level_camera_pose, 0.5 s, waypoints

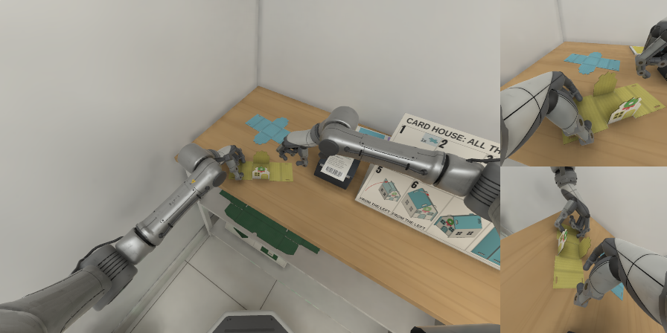R 144 611 509, 1 100 -1, -86 1 52, 18, tips 16 27 122, 18 74 124, 7 47 80, -11 44 71. L -25 659 517, 54 84 -5, -7 -2 -100, 29, tips 15 -20 123, 16 -83 124, 7 -47 80, -11 -43 71. Base. Head -1 51. Camera 1467, 0 78 62, 100 0 0
R536653377501600499414501552018t500500500i500500500m500500500r500500500 L494665379554584495493498400029t500500500i500500500m500500500r500500500 B500500500 E500500

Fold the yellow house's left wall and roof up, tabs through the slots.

R541658377500600500460500592017m500499500r500499500 L494666379554584495494498400036t499506501i498496500m500499500
